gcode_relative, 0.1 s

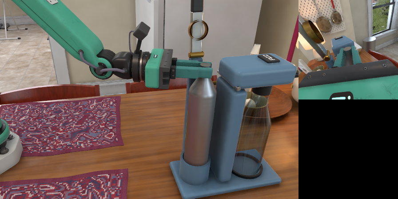R 536 253 1069, 90 43 -1, 43 -90 0, 22. Camera 719 -241 1288, -48 73 -49, 84 55 -1

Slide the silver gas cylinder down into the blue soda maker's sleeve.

G91 G1 X0.0 Y0.0 Z0.0 A0.0 B0.0 C0.0 S36.6
